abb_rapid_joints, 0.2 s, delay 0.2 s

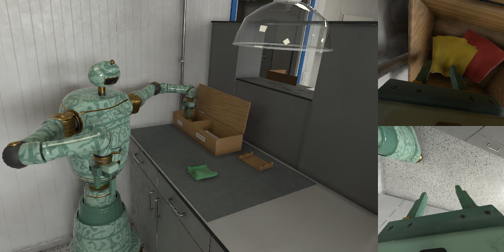R joints 96 69 -78 115 -129 124 -87, 424 -342 1040, -1 0 -100, 100 -1 -1, 68. L joints 72 107 -77 58 -119 103 -22, 151 801 1001, -15 9 -98, 84 -52 -17, 45. Torso joints 318. Base. Camera 1119 -976 1644, -44 83 -34, 87 48 5
T_ROB_R: MoveAbsJ [96.2,69.5,-78.3,114.6,-129.1,123.8,-87.2], vmax, fine, tool0;
T_ROB_R: g_MoveTo 68.3;
T_ROB_L: MoveAbsJ [71.5,107.3,-77.0,58.4,-119.2,103.1,-21.6], vmax, fine, tool0;
T_ROB_L: g_MoveTo 45.3;
Set_torso [317.9];
Set_base [0.0,0.0,0.0];

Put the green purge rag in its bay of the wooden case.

T_ROB_L: MoveAbsJ [65.0,107.2,-63.9,55.0,-122.8,112.2,-28.5], vmax, fine, tool0;
T_ROB_L: g_MoveTo 51.3;
Set_base [-0.1,0.1,0.0];
